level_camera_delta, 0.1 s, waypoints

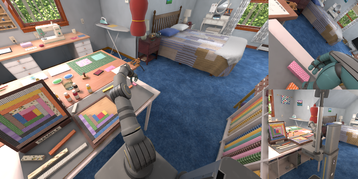R -6 606 733, -1 100 -2, 69 3 72, 28, tips 13 19 104, 20 60 105, 5 60 105. Base. Camera 670, 0 70 72, 100 0 0

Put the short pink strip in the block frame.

R508512515503500498499t500500500i500501500m500499500 B500500500
